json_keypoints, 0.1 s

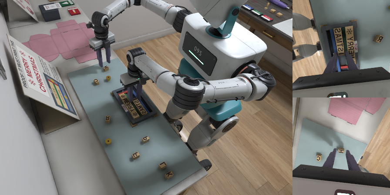R 431 -385 864, 0 0 -100, -96 -29 0, 40. L 386 -92 847, 0 0 -100, 100 5 0, 33. Base. Camera 692 503 1626, -35 -56 -75, -88 47 7
{"right": {"points": [431.6, -385.1, 983.6, 460.1, -376.9, 863.5, 402.5, -394.1, 863.7]}, "left": {"points": [386.3, -91.7, 967.4, 412.6, -90.8, 847.4, 359.5, -93.5, 847.5]}, "base": [0.0, 0.0, 0.000]}

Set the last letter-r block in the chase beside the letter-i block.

{"right": {"points": [431.3, -385.0, 983.7, 459.8, -376.8, 863.6, 402.1, -394.0, 863.8]}, "left": {"points": [393.1, -89.8, 979.4, 422.8, -87.4, 859.4, 362.9, -93.1, 859.5]}}
